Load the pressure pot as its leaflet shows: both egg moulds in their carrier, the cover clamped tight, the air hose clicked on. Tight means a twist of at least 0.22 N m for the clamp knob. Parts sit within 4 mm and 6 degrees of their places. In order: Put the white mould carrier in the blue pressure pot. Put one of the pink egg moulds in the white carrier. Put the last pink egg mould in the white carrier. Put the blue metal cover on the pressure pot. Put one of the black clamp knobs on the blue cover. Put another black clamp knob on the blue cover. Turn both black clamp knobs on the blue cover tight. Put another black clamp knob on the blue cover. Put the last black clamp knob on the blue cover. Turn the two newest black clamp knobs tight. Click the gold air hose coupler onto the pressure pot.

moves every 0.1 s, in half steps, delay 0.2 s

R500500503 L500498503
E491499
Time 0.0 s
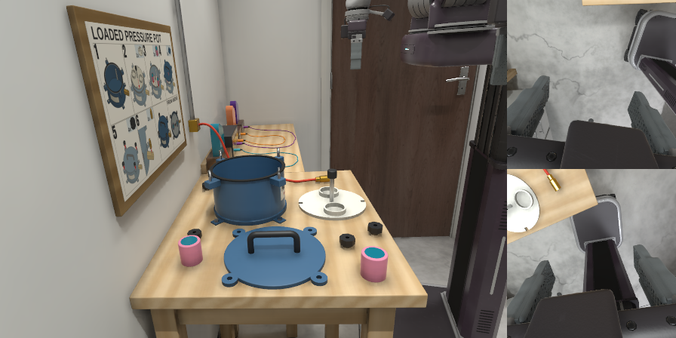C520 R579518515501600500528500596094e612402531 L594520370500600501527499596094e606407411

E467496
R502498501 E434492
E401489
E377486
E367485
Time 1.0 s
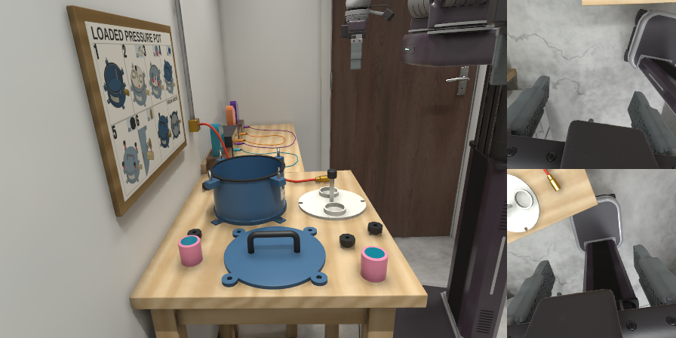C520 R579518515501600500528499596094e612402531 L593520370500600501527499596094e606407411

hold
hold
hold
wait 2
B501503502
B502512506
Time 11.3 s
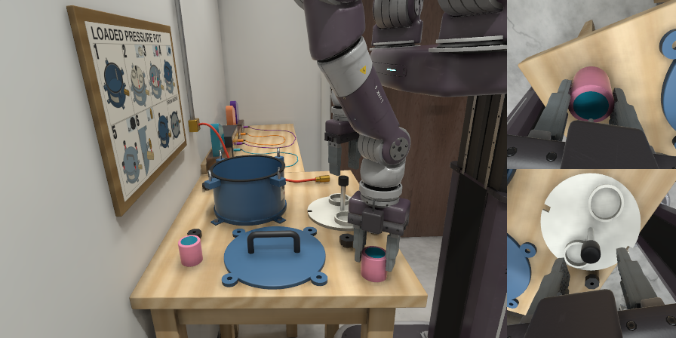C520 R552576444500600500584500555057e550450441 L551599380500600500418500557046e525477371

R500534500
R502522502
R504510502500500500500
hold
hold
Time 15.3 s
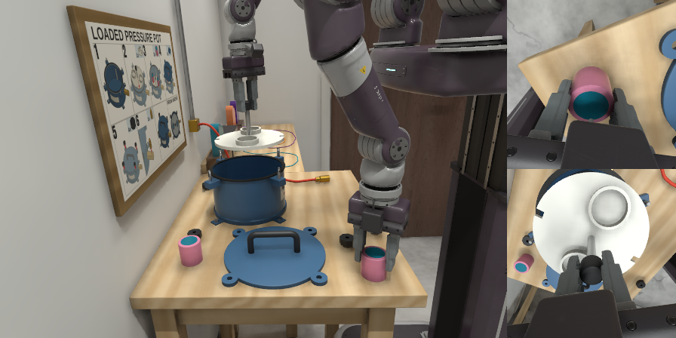C520 R491545461501600500583499555025e535431473 L551599380500600500418500557046e525477370

R506536502
R506510502
hold
hold
hold
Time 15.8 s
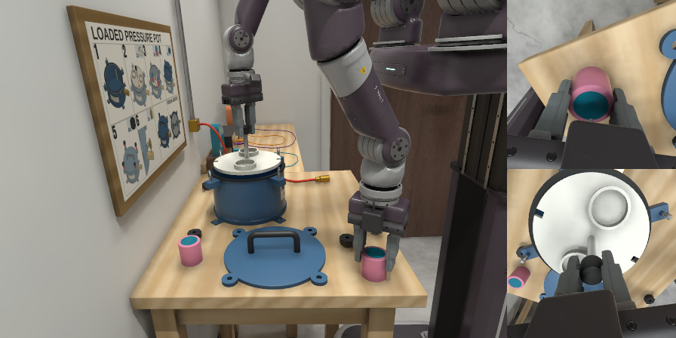C520 R491552461500600500583500555025e530438472 L551599380500600500418500557046e525477370

hold
R502500498500498502500
R502506496
R502528498
R502552502
R502566502
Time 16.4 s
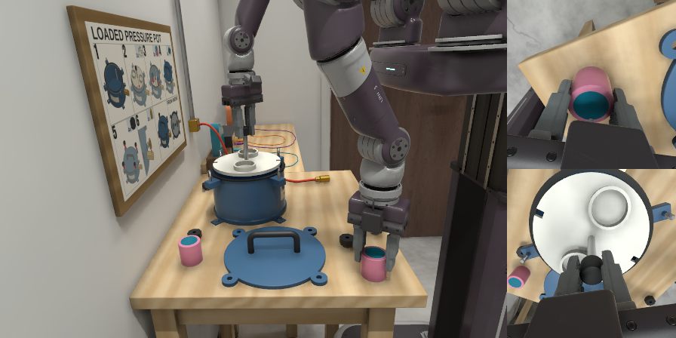C520 R491554460500600500583500556025e529440471 L551599380500600500418500557046e525477370

R502570502
R504570502
R504570502
R504562502
R504552502
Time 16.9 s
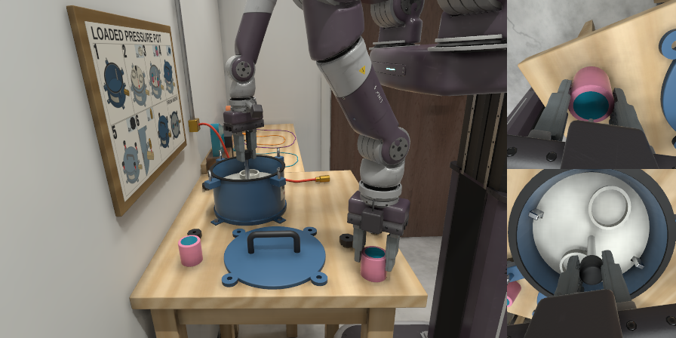C520 R491573460500600500583500556025e523456469 L551599380500600500418500557046e525477370

R502530502
R502514502500500500517
hold
hold
hold
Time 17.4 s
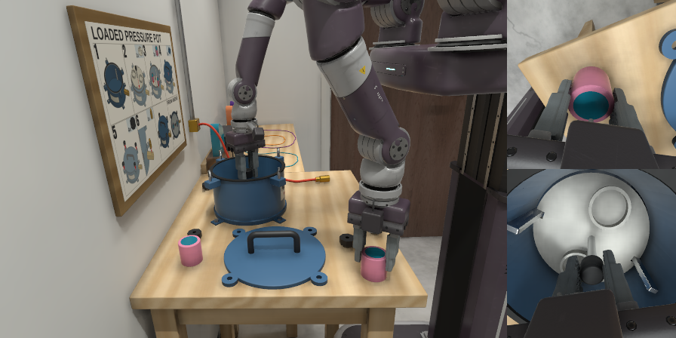C520 R491583460500600500583500556042e522464469 L551599380500600500418500557046e525477370

hold
hold
R502466502 L502464502500498500500
R504432506 L500430506500494500500
R515412519 L487412519500490500500
R530412538 L472410538500486500500
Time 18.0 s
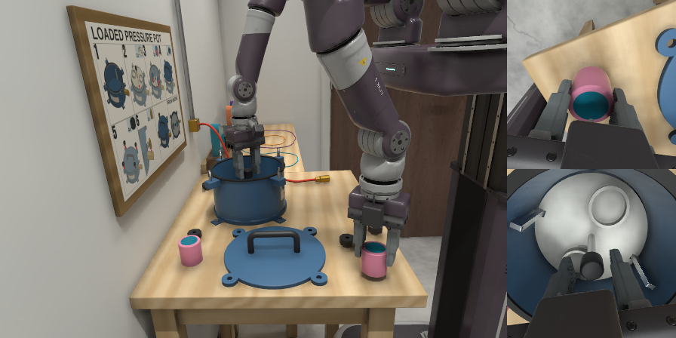C520 R491577460500600500583500556042e523457469 L551592380500600500417500555046e526470371

R548434563 L453426559500484500500
R561462582 L440446574502482500500
R566482590 L433456580502482500500
R568490590 L431460580502482500500
R571492590 L429462580502484502500
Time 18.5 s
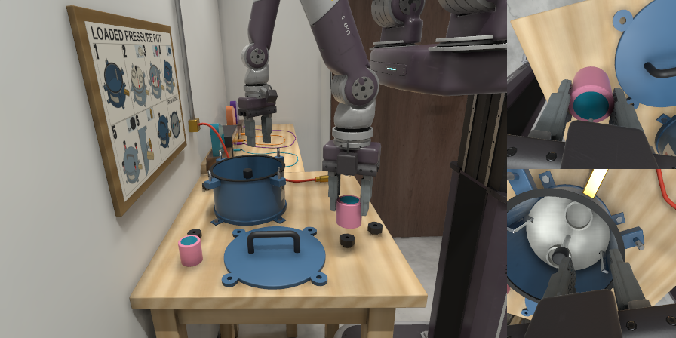C520 R503562477499600500583501556042e528439481 L537574395500600499409501542046e525448396

R571492590 L431462580502484502500
R571492590 L431460580502482500500
R569492586 L429460580502482500500
R556494573 L429462578502482500500
R541494556 L427460579500484502500
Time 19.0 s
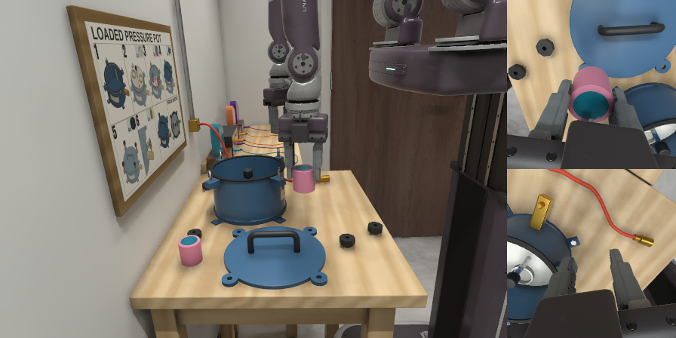C520 R522560500499600500583500556042e532434499 L519564416501600500404501527046e529438414

R524494531 L429462580500484502500
L431468580502482500500
L431486578502482500500
L432510572502486502500
R502498500500502500500 L447550557502492502500
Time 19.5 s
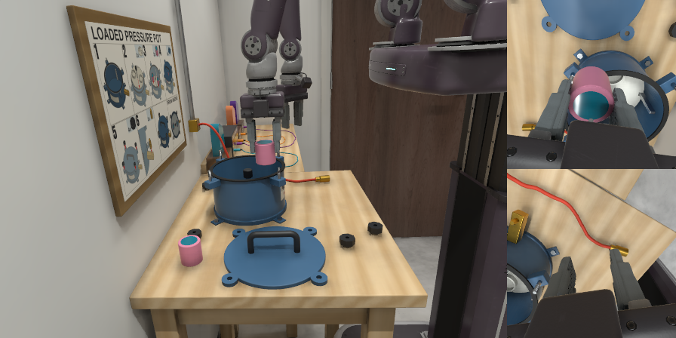C520 R527560508500600500583500556042e534433506 L499557438501600499401501511046e530438424

R502498500 L466582538
Re516504495 L483602519
Re516504495 L494604504
Re516504495 L502590498
Re516504495 L504568496
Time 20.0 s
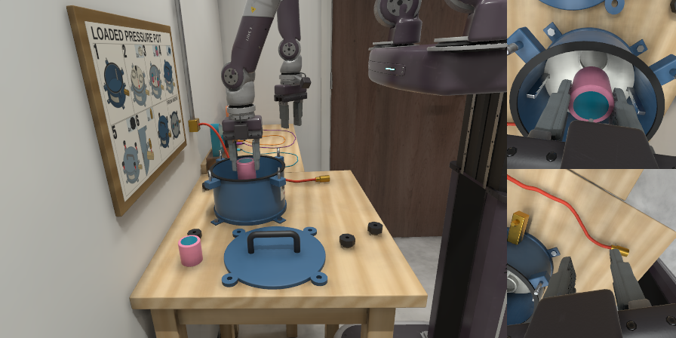C520 R527560508500600500583500556042e534433506 L490578448501600499400501507046e523461431

Re516504495 L504536496
Re516504495
Re516504495 L502500498
Re516504495
Re516504495
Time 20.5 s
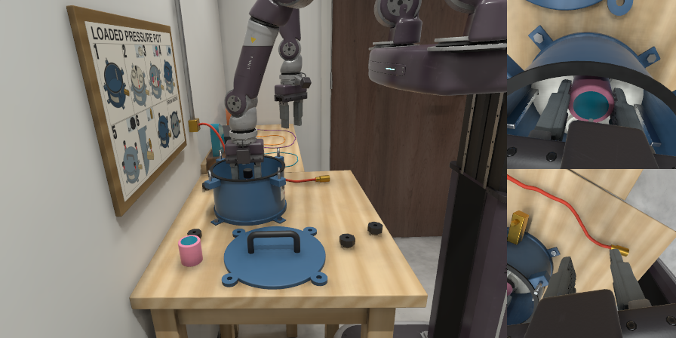C520 R527560508500600500583500555042e534433506 L490587447500600500400500507046e522469432

Re516504495
R502498496 L502498496
Re516504493 L502498494
R502498496
Re516504495
Re516504495
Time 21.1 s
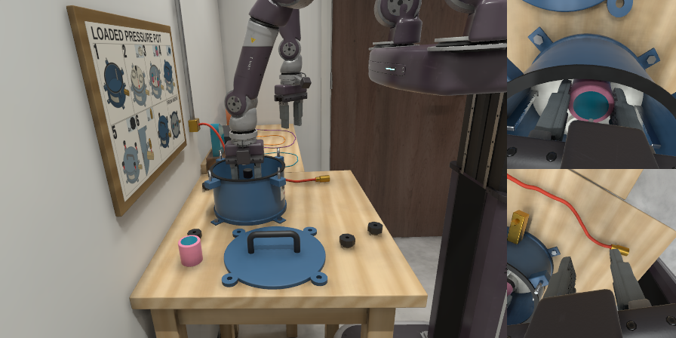C520 R527560508500600500583500555042e534433506 L490588447500600500400500507046e522469432

Re516504495
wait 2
L502500494
L499504490498498502500
L500512492
L502518496500500500500
L502522498
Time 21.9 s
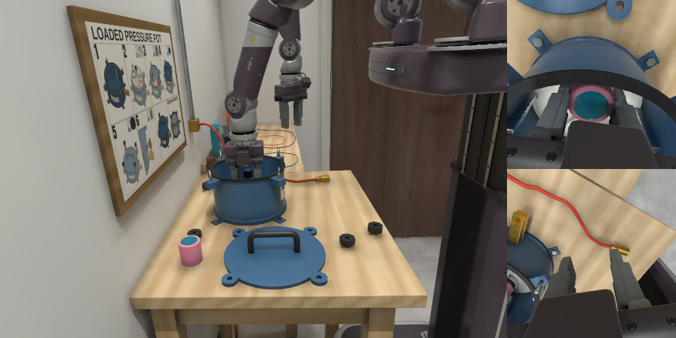C520 R527560508500600500583500555042e534433506 L490589446500600499400500507046e522471431

L502520500
L502514500
L502506498500500502515
L502502498500500502514
hold
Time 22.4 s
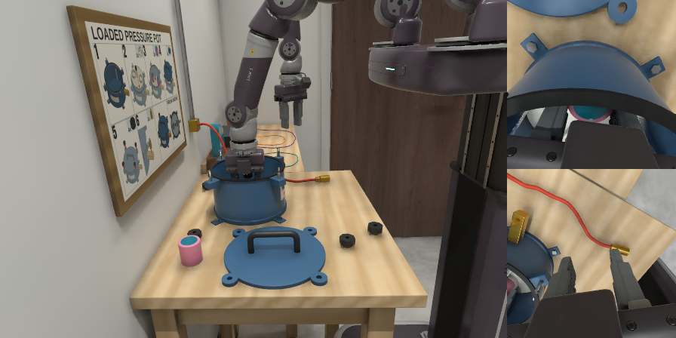C520 R527560508500600500583500556042e534433506 L490594446500600499400500507047e521475431

hold
hold
hold
L502464498
L502428498500502500500
L502408498500510500500
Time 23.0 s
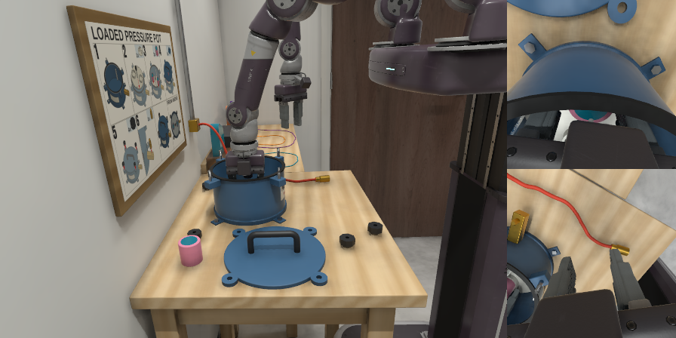C520 R527560508500600500583500555042e534433506 L490592446499600499400499507060e521473431

L502404498500518500500
L502404498498528500500
L500408494498536502500
L491412483498538502500
L482424469498538500503
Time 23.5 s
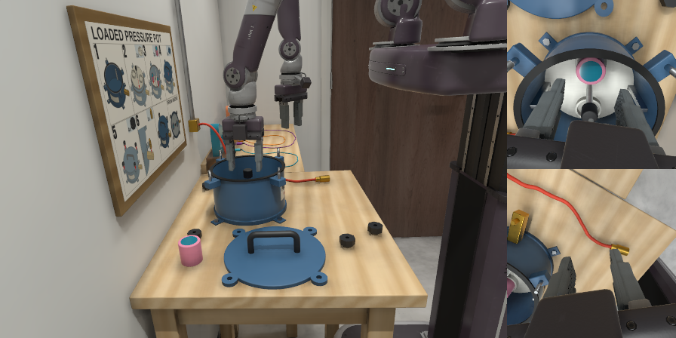C520 R527560508500600500583500555042e534433506 L490567445497600500404498527060e526451429

L469456450498538500500
L458490434498540502500
R500498498 L456518431496538502500
L458536432496538502504
L460546434496538504500
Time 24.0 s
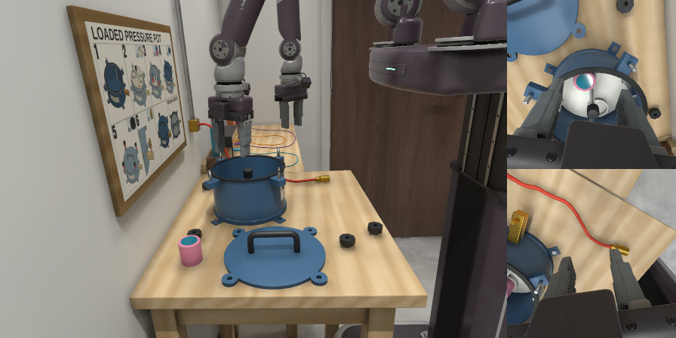C520 R527560507500600500583500555042e534433506 L479560431496600499421497562067e524446420

L460546436496538504500
L460546436496538504500
L460546436496538504504
L460548436496538504500
L460548436496538504500
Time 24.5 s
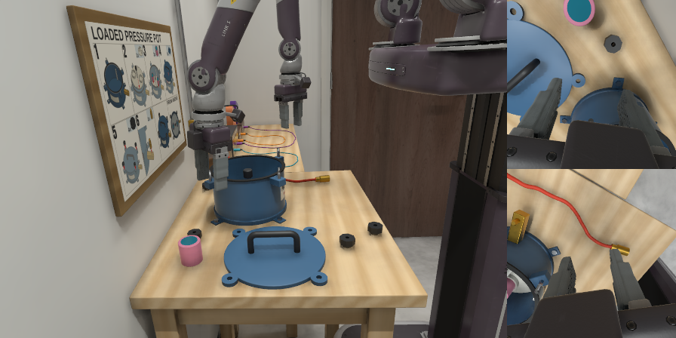C520 R527560508500600500583500555042e534433506 L468574414493600499448497586071e516460409

L460546436496538504500
L462546440494538504503
L473546458496532504500
L487542477496522504500
L495524490498512502500
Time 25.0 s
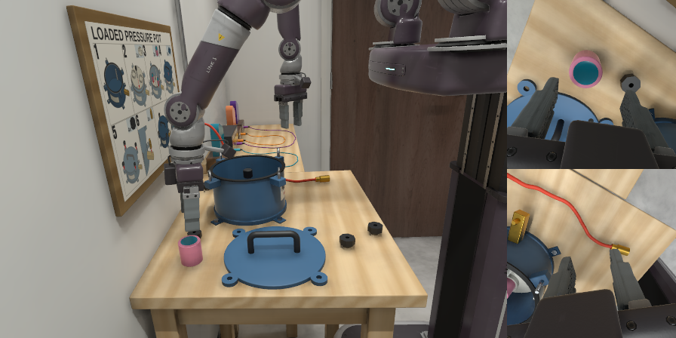C520 R527560507500600500583500555042e534433506 L459586400491600499477499597074e512477400

L500506498
hold
hold
hold
hold
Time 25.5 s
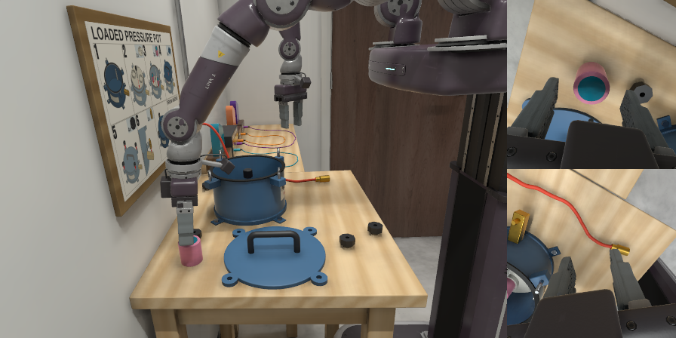C520 R527560507500600500583500555042e534433506 L459589399491600499482500598074e512481399

hold
L502498502
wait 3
L504520500498500502497
L506540500
L504546500500500502492
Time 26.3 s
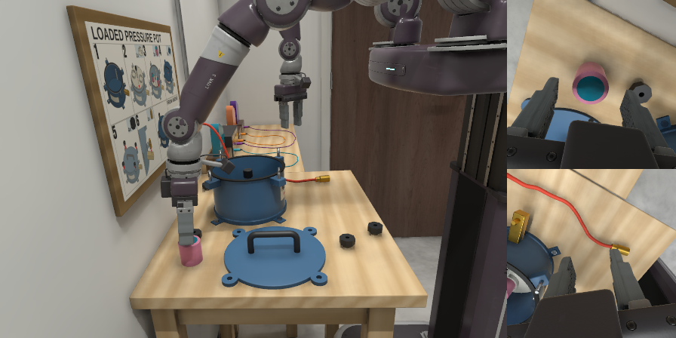C520 R527560507500600500583500555042e534433506 L458589399490600498482500598074e512482399

L502536500
L502522500500500500500
L502510500
hold
hold
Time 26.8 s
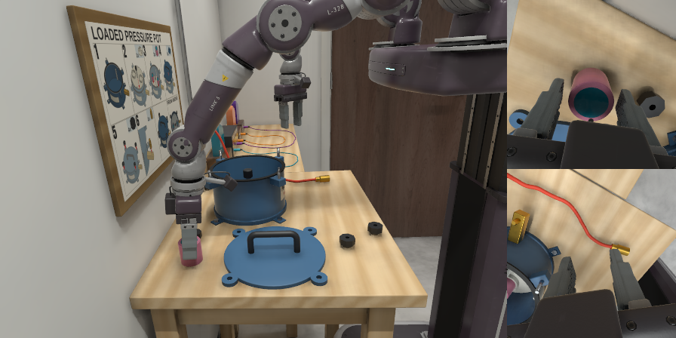C520 R527560507500600500583500555042e534433506 L459599399490600498482500598063e513492399

hold
L502498500500500500460
L502498500500500500460
L502498500500500500460
L502498498500500502490
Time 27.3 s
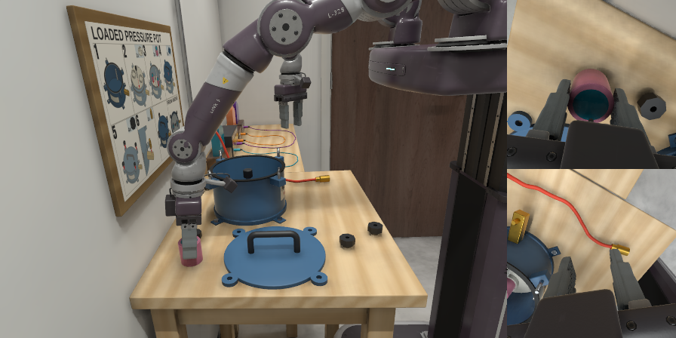C520 R527560507500600500583500555042e534433506 L459599399490599498482500598046e513492399

L502498498500500502490
L502498500500500500490
hold
hold
hold
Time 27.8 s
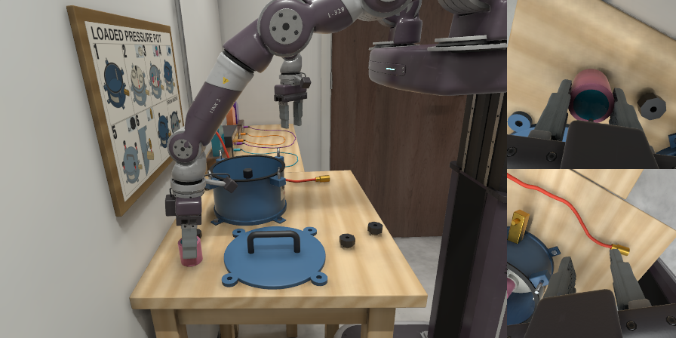C520 R527560507500600500583500555042e534433506 L459599399490599498482500598046e513492399

hold
L504464500500502500500
L504430500500504500500
L506408506500518498500
L511404515498532496500
L518406531498536496500
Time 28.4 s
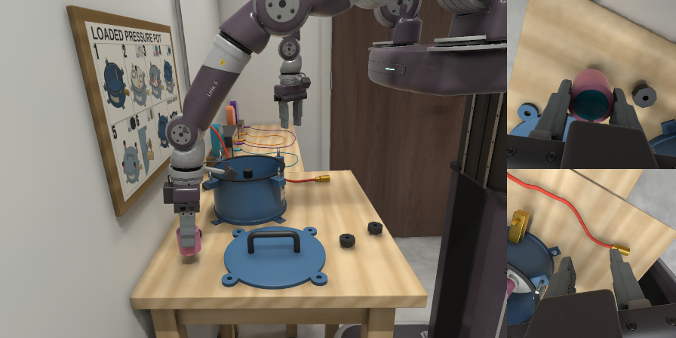C520 R527560507500600500583500555042e534433506 L459588400489599499488500599046e512478400

L523416547500538496500
L530430562500538496500
L534442572500538496500
L539452580500540496500
L541460584500540496500
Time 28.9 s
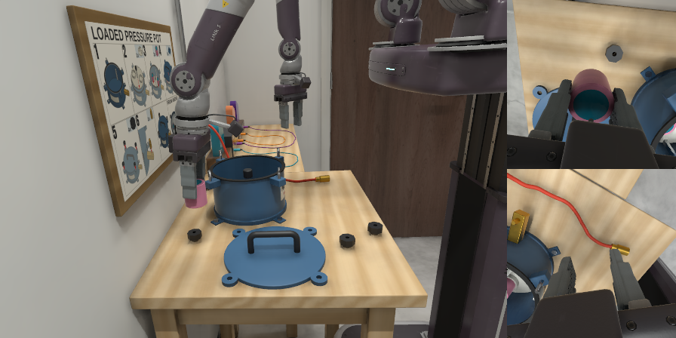C520 R527560507500600500583500555042e534433506 L465567413492600501523501597046e516457407

L541462584500538498500
L541462586500538498500
L541462586502540498500
L541462586502540498500
L541462584502538498500
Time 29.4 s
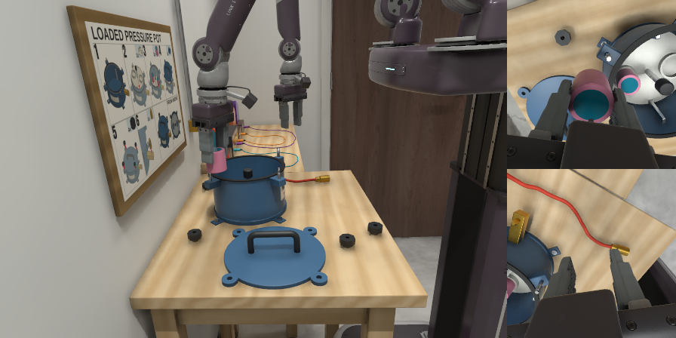C520 R527560508500600500583500555042e534433506 L475557436494600503556501583046e523447420

L541462584502538498500
L543466586502540498500
L541472586502540498500
L541494586502538500500
L539520580502538500500
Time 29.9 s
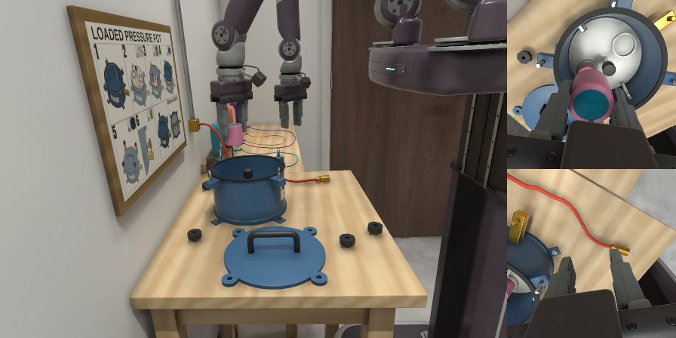C520 R527560508500600500583500555042e534433506 L485549459496600505582500558046e531442431

L530552560502540500500
L518576537504540500500
L511590517504538502500
L504596506504538502500
L502596500504538502500
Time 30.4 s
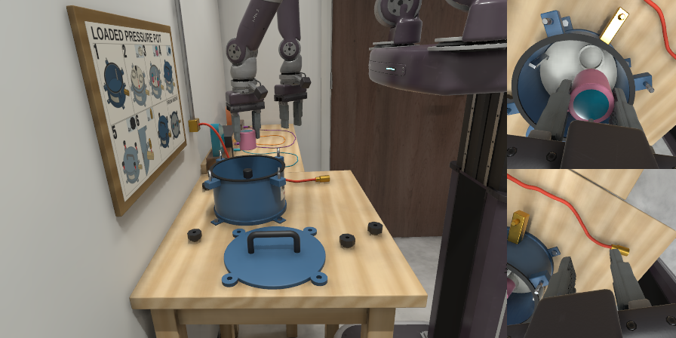C520 R527560508500600500583500555042e534433506 L491564473499600507597499525046e531455441

L504592498504538502500
L504578498502532504500
L502558498502522504500
L504532498502512502500
hold
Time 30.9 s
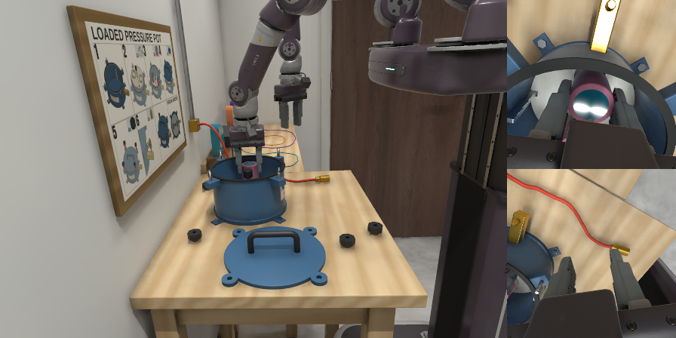C520 R527560508500600500583500555042e534433506 L492586473501600510600500495046e528475442

hold
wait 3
L500498496
hold
hold
hold
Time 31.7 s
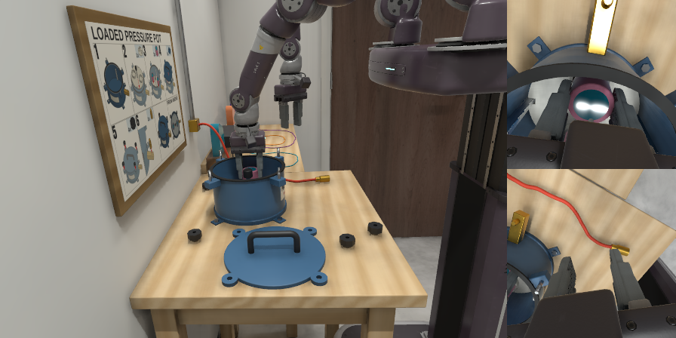C520 R527560508500600500583500555042e534433506 L492588473501599510600500493046e528476442

L502500498
L502504498
L502512498
L502518498
L502520498
L502518498
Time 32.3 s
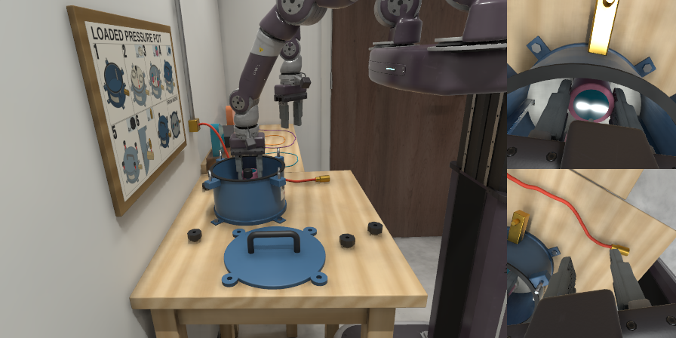C520 R527560508500600500583500555042e534433506 L492590473501599510600500493046e528479442

L502514498
L500508498502500500514
hold
hold
hold
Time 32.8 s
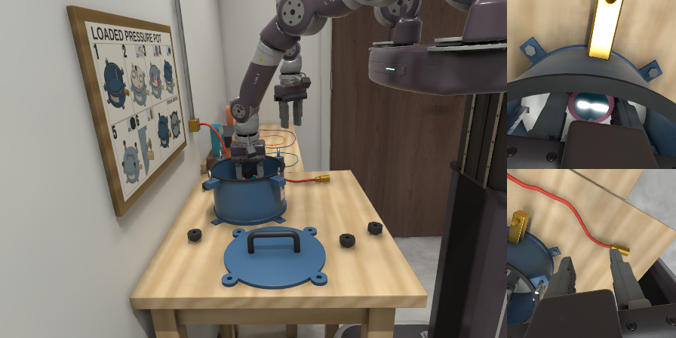C520 R527560508500600500583500555042e534433506 L491594473501599511600500493060e527483442

hold
hold
L504466498500498500500
L504430496500492500500
L505410484498478498500
L508408465496466496497
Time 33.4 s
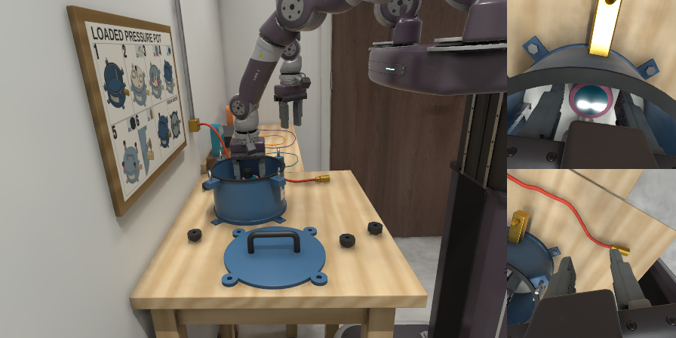C520 R527560508500600500583500555042e534433506 L491587473500599511600500496060e528475442

L511416441498462496500
Re502500500 L513430421498462496500e496412462
L519444409496462494500
L518452405496462494500
L518456401496462494500
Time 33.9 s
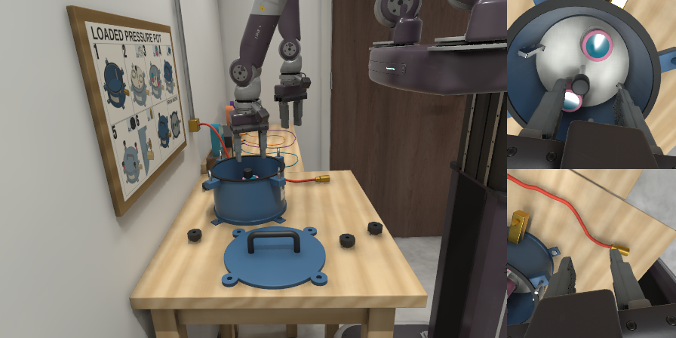C520 R527560508500600500583500555042e534433506 L494567457500600509596498529057e528451433

L520456401496462496496
L520458403496460496500
L518456403496460496500
L520456401496462496500
L520460401496462496497
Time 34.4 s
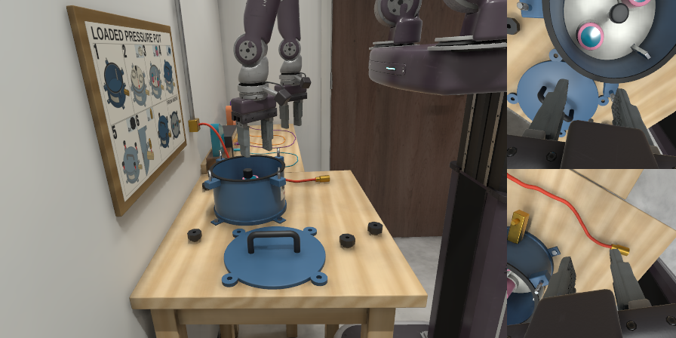C520 R527560508500600500583500555042e534433506 L498556431500600507579496561053e529436418

L520470399496460496500
L518486399496462498500
L517520411496462498500
L514558429496460498500
L509584455496460498500
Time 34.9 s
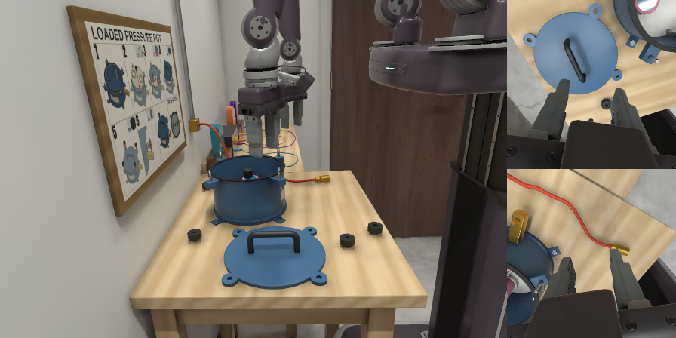C520 R527560507500600500583500555042e534433506 L503552406500600505552496585050e531430402

L505598480496460498500
L502602492496460500500
L504600498496462500500
L504582500496470502500
L504562500498476502500
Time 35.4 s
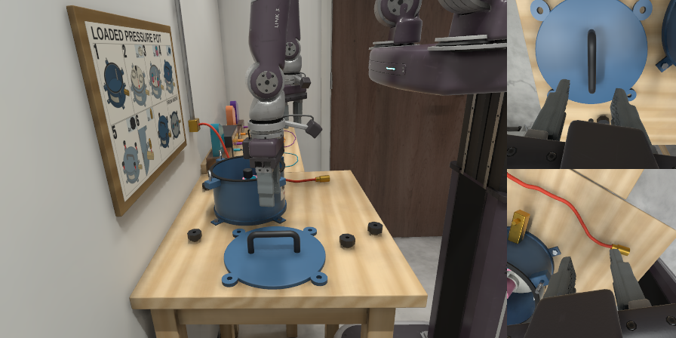C520 R527560507500600500583500555042e534433506 L504577400501600501518499598050e520451399

L504534498
L502510498500496502500
L502500500
hold
L502502500500500500497
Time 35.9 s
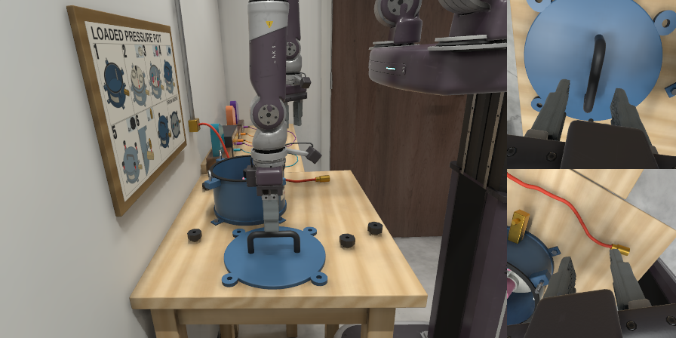C520 R527560507500600500583500555042e534433506 L504586400500600500507500600050e517459400

L504524502500498500500
L504544504498496500487
L504548504
L502542502
L502526500
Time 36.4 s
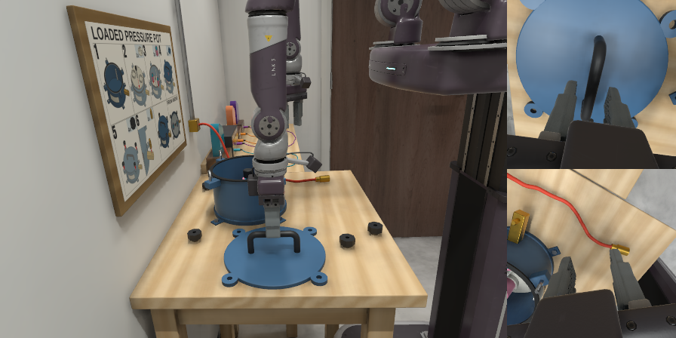C520 R527560507500600500583500555042e534433506 L504594400500600500506500600034e516467400

L502510500
hold
L502498500500500500500
hold
L502500500500500500465
